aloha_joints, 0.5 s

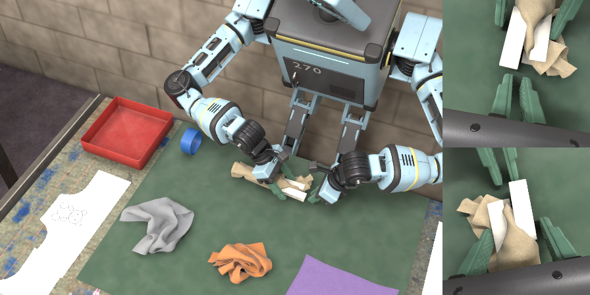R joints 93 25 -73 102 81 -66 -20, 477 31 871, -1 58 -82, 100 -1 -2, 62. L joints 91 44 -67 109 87 -75 -31, 478 116 872, -1 -47 -88, -100 1 1, 12. Torso joints 393. Base. Camera 1405 322 2158, -58 -31 -75, -44 90 -3
[1.590, 0.764, -1.177, 1.902, 1.526, -1.315, -0.538, 0.11, 1.623, 0.442, -1.274, 1.774, 1.418, -1.161, -0.344, 0.56, 0.393, 0.000, 0.000, 0.000]

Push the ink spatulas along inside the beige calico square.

[1.594, 0.726, -1.184, 1.897, 1.506, -1.316, -0.506, 0.11, 1.624, 0.442, -1.274, 1.774, 1.418, -1.161, -0.343, 0.56, 0.393, 0.000, 0.000, 0.000]
